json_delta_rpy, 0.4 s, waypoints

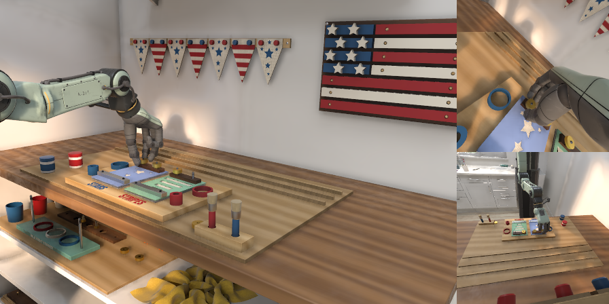R 503 325 65, 2 2 -100, 81 58 3, 29, tips 19 32 149, 31 80 150, 8 80 150, -13 48 80. Base. Camera 192 -825 380, 45 86 -24, 89 -45 2

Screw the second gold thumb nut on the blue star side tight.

{"arm": {"position": {"x": 1.5, "y": 0.0, "z": 0.3}, "rotation": {"roll": 0.3, "pitch": -0.1, "yaw": 24.2}, "thumb": {"thumb_x": 0.2, "thumb_y": -0.3, "thumb_z": 0.0}, "index": {"index_x": 0.0, "index_y": -0.2, "index_z": 0.0}, "middle": {"middle_x": 0.0, "middle_y": 0.3, "middle_z": 0.0}, "ring": {"ring_x": 0.0, "ring_y": -0.1, "ring_z": -0.6}}, "base": {"forward": -0.1, "left": 0.0, "turn_left": 0.0}}
